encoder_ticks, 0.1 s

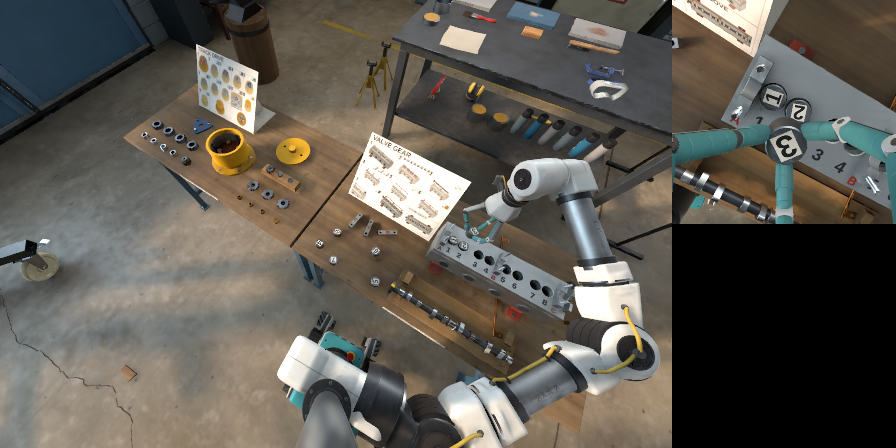R joints 108 43 -88 77 -83 103 -49, 604 -217 262, 0 0 -100, -11 -99 0, 28, tips 0 -19 198, 19 11 200, -17 10 199. Torso joints 309. Base. Camera 93 22 1013, 39 21 -90, 46 -89 0
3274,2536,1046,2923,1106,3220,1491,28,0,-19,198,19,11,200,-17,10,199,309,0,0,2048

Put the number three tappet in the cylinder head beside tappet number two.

3240,2614,1029,2930,1079,3188,1413,13,0,5,190,-18,-9,183,19,-10,182,312,0,0,2048
